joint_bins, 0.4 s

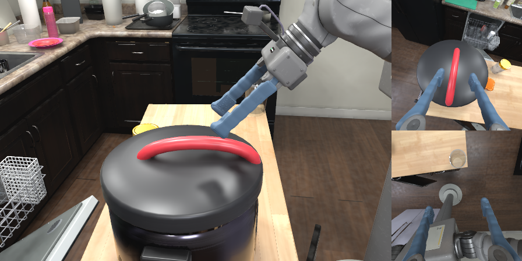R joints 148 49 -99 104 -103 148 -172, 340 -240 1340, 0 0 -100, -10 -100 0, 124. L joints 111 55 -87 74 -118 83 -10, 727 426 1254, 69 -7 -72, -11 -99 0, 66. Camera 803 997 1543, -4 -88 -48, -100 7 -3

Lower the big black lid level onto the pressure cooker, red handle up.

128 128 128 128 128 128 128 255 143 159 130 191 118 152 150 254
